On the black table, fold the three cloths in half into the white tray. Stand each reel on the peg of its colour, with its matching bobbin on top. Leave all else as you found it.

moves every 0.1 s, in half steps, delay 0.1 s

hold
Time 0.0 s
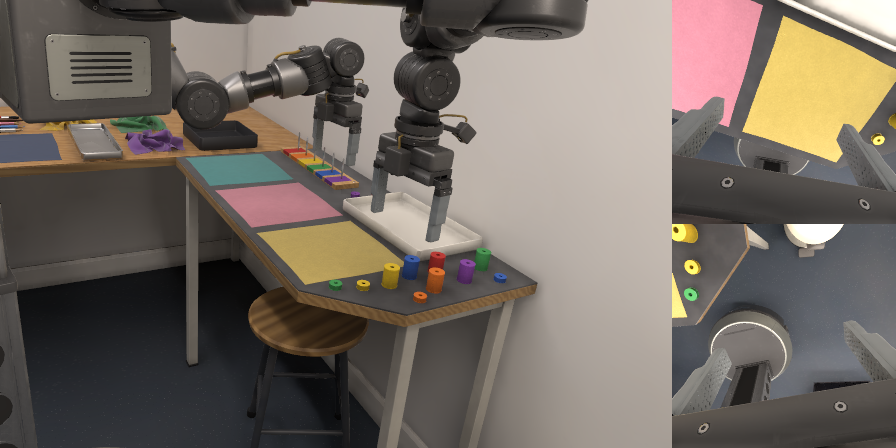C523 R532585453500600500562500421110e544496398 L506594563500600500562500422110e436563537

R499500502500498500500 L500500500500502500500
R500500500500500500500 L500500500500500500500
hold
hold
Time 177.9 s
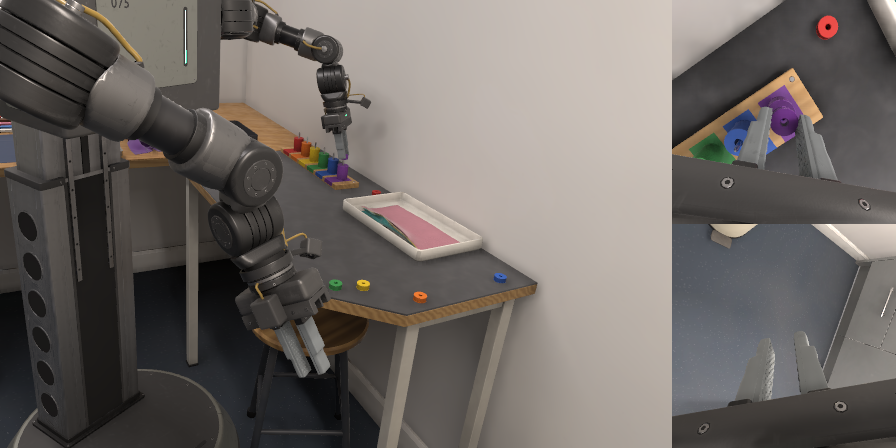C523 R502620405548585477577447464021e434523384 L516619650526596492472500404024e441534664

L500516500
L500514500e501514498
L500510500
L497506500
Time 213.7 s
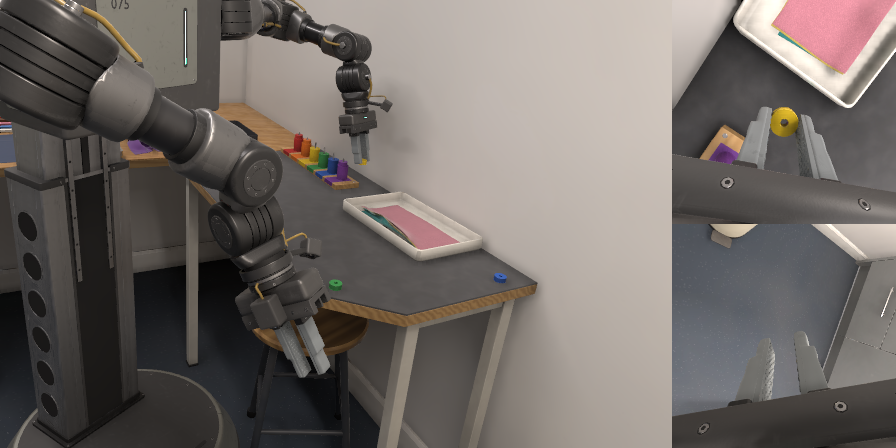C523 R502620405548585477577447464021e434523384 L526613625521596484441500419025e461531662

L461500603502484501500e426498508
L460500599500486500500e434498505
L457500599500484500500e441498503
L457500599500484500500e443498500
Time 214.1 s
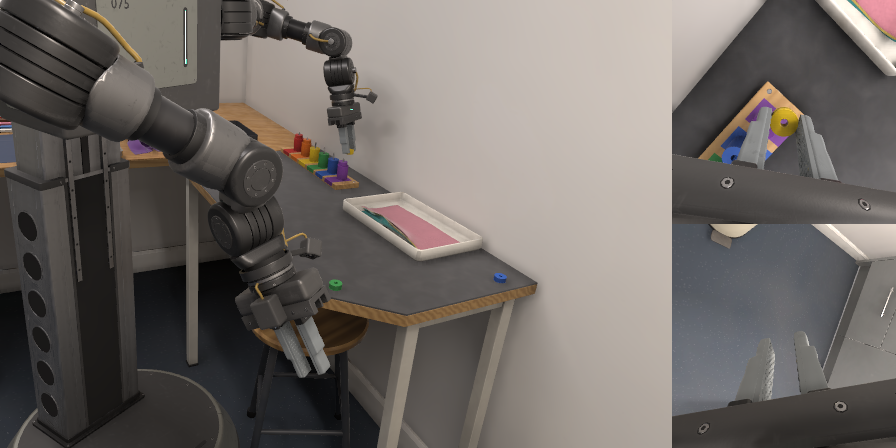C523 R502620405548585477577447464021e434523384 L518613647523596487451500413025e445531664

L456500594503486500500
L456500588503486500500
L457500581500486500500
L459500575500488500500
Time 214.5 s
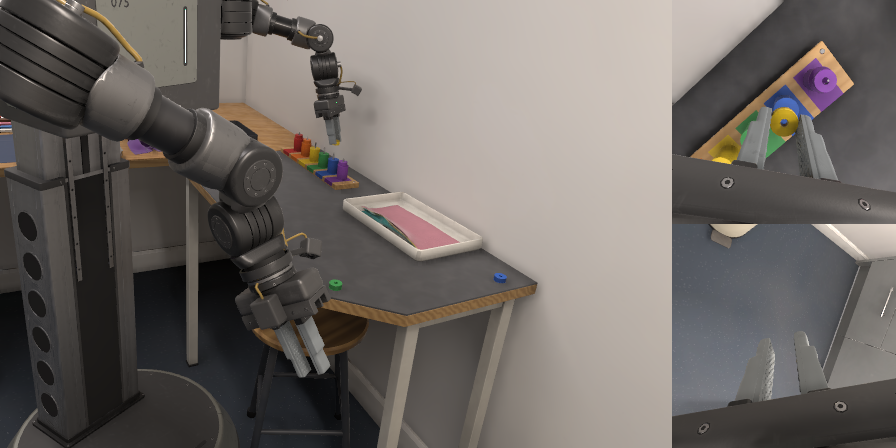C523 R502620405548585477577447464021e434523384 L508613666524596490461500408025e434530664

L461500569500490500500
L465502562502490501500
L465502554502490501500
L470502545
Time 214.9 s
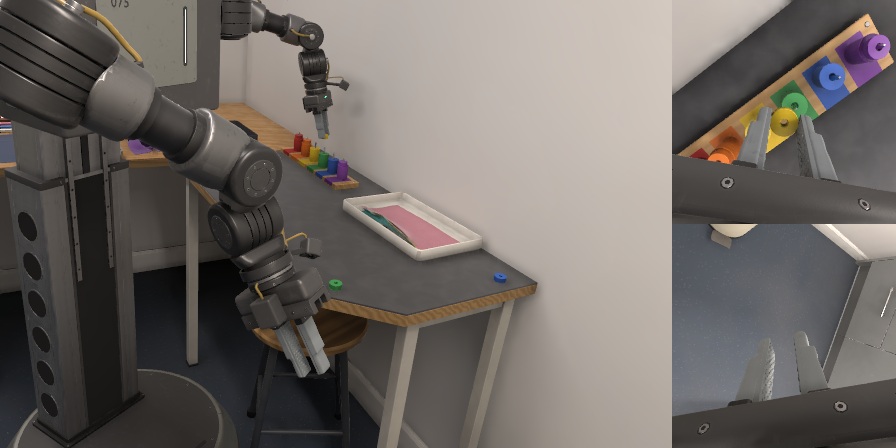C523 R502620405548585477577447464021e434523384 L500613681525597492468500405025e429528663

L475500534501496498500e486504499
L485500521501496498500
L491500511
L496500505
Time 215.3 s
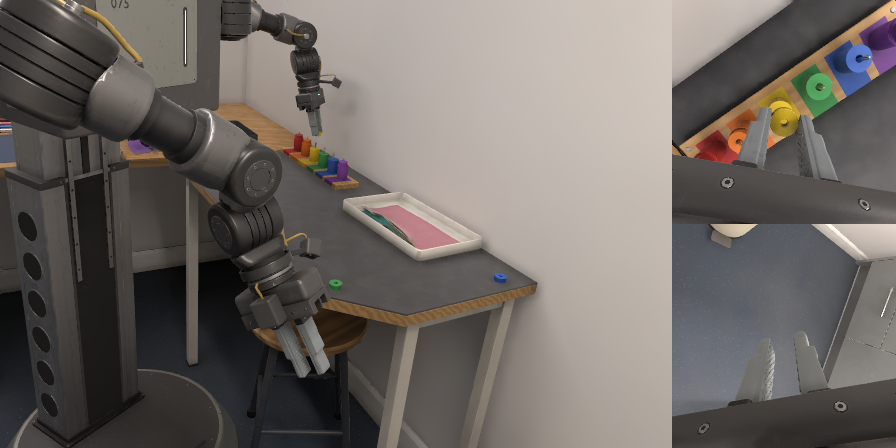C523 R502620405548585477577447464021e434523384 L495614687526596493471501404025e427528663

L499500502
hold
hold
L500506500
L500514500
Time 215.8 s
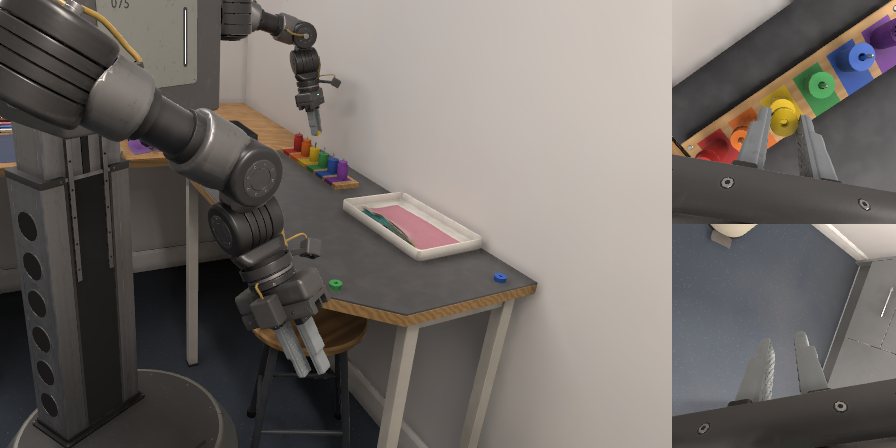C523 R502620405548585477577447464021e434523384 L495614687526596493471501404025e427528663

L500520500
L500522500
L500520500
L498518499
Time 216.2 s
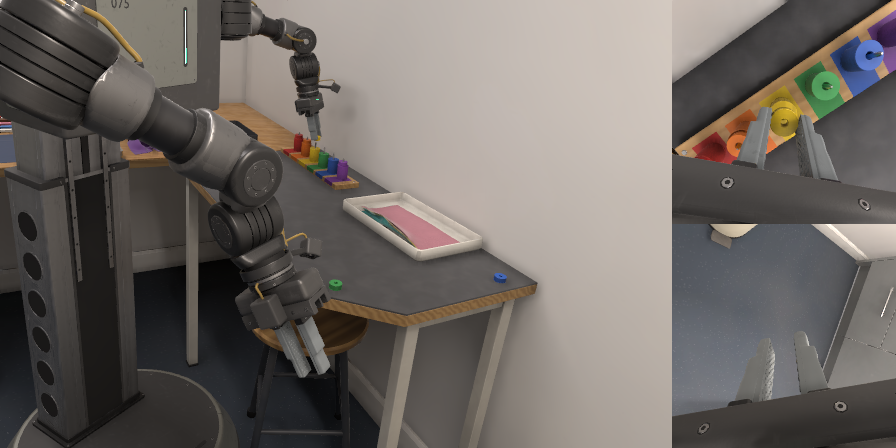C523 R502620405548585477577447464021e434523384 L495618687526596493471500404025e427530663

L500516500
L500516500
L500516500
L500514500
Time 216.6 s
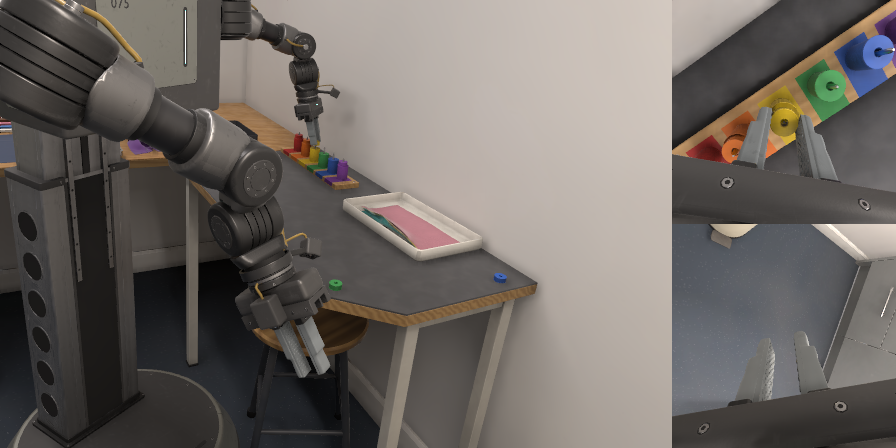C523 R502620405548585477577447464021e434523384 L495622687526596493471500404025e428532663

L498510499
L498506499
L500502500
hold
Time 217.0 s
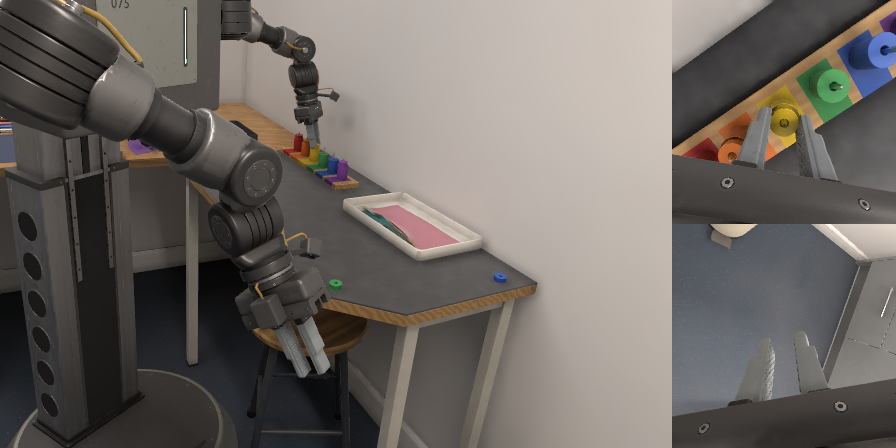C523 R502620405548585477577447464021e434523384 L495624687526596493471501404025e428533663

hold
hold
L500500500500500500511
hold
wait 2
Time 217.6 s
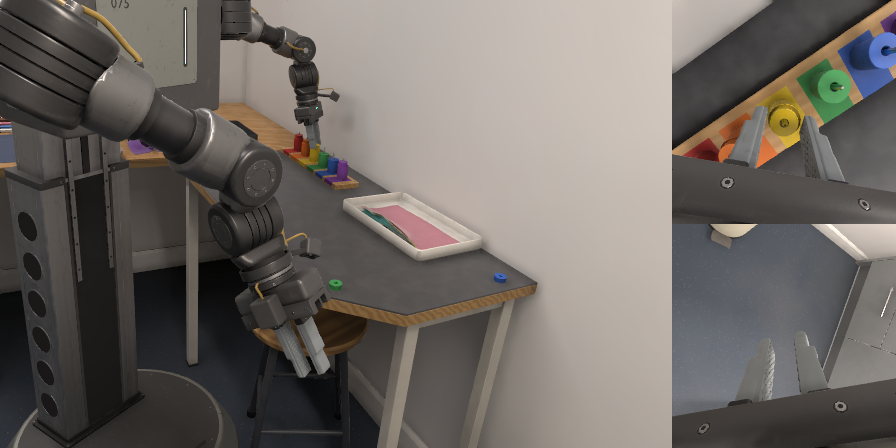C523 R502620405548585477577447464021e434523384 L495624687526596493471501404036e429534663

L498494499
L498488499
L500478500
L500468500
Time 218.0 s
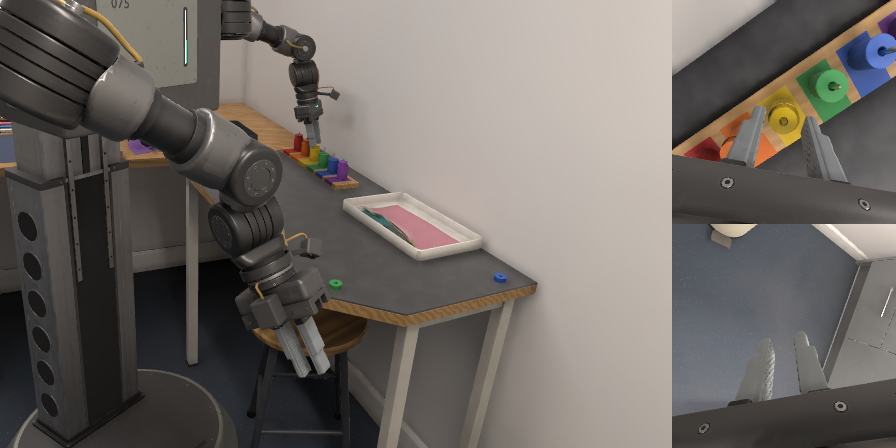C523 R502620405548585477577447464021e434523384 L495622687526596493471501404036e428533663

L500464500
L500468500
L500478500
hold
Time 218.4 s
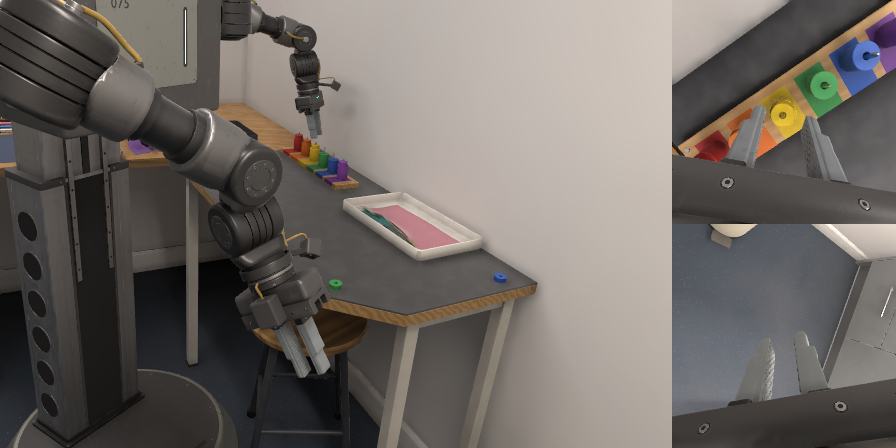C523 R502620405548585477577447464021e434523384 L495615687525596493471501404036e427528663

hold
hold
hold
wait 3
L510498488
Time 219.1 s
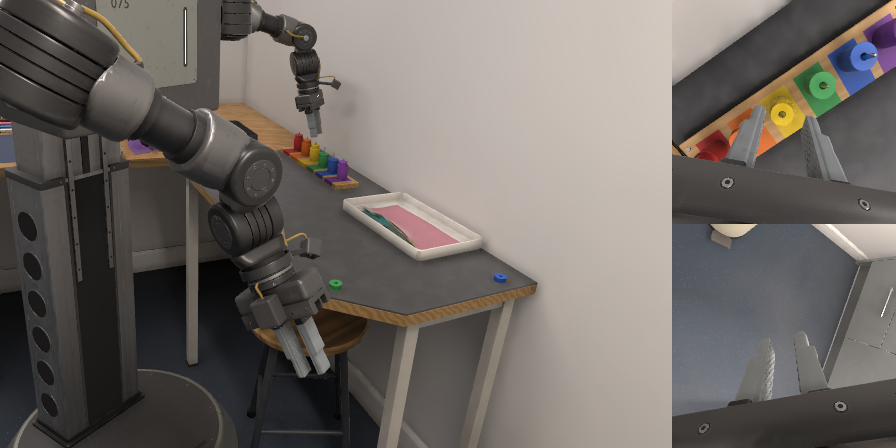C523 R502620405548585477577447464021e434523384 L495615687526596493471501404036e427528663

L520498473500504500506
L536498450500508500500
L551496428500512500500
L557496415500514500500e533512504
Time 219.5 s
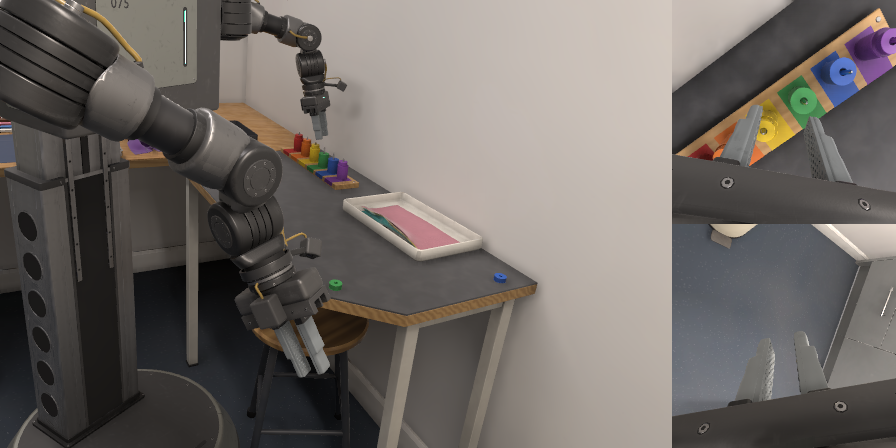C523 R502619405548585477577447464021e434523384 L501615680525596492467501405042e429528663

L557496409500516500500e539516503
L554498410499516502500
L552498408499514502500
L549500406500514500500
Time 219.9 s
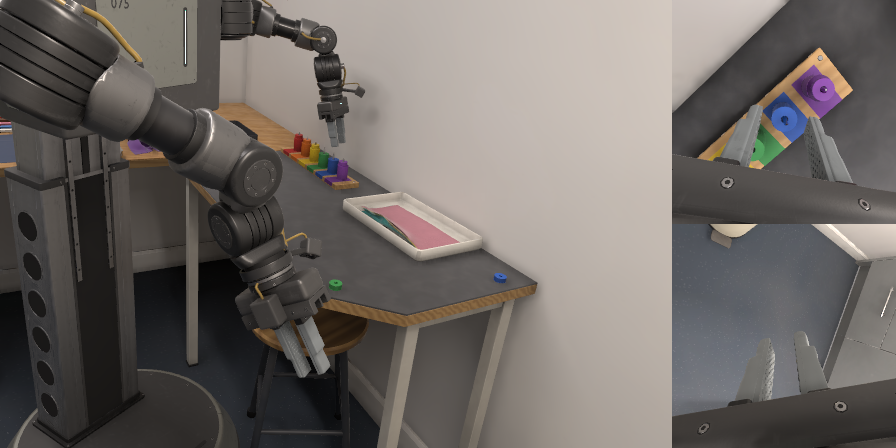C523 R502620405548585477577447464021e434523384 L513614661524597489457500410042e437530664

L548500405498516499500
L546500403498516499500e561512496
L542500402500516500500
L536502397500518500500
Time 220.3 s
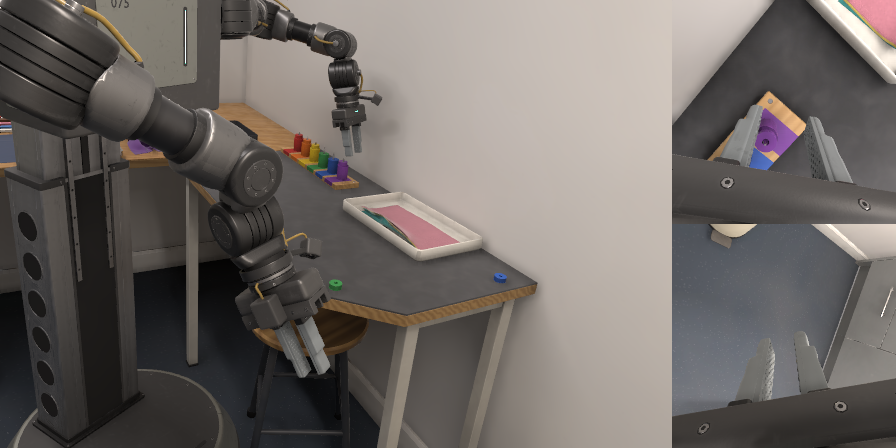C523 R502619405548585477577447464021e434523384 L523614640523596487447501415042e449532664

L530504398500518500500
L529504396500516500500
L527504395499516502500e582500479
L523504397499516502500
